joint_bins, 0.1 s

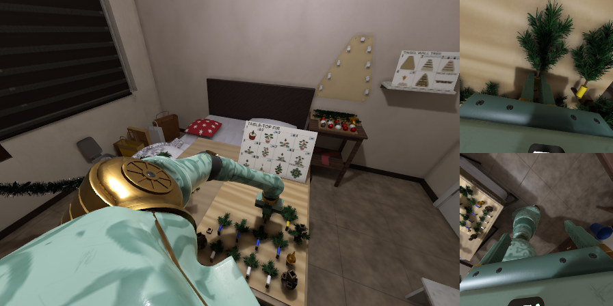R joints 126 55 -91 118 -107 131 -160, 338 -236 544, 0 0 -100, 0 -100 0, 110. L joints 50 45 -78 64 90 -70 78, 456 375 40, 0 -1 -100, 60 -80 1, 11. Torso joints 458. Base. Head 59 36. Camera 77 75 731, 42 69 -59, 85 -52 0

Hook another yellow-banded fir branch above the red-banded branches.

128 128 128 128 128 128 128 255 129 134 128 136 130 124 130 1 128 128 128 128 128 128
